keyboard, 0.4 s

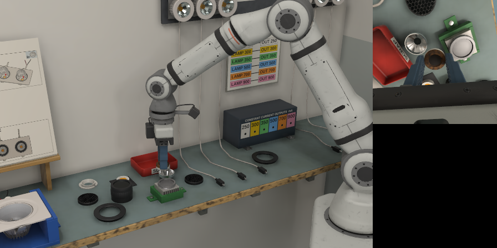R -63 647 1293, 0 100 -1, 15 -1 -99, 35. Camera 724, 0 38 92, 100 0 0

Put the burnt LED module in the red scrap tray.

> a16 w67 e40 x34
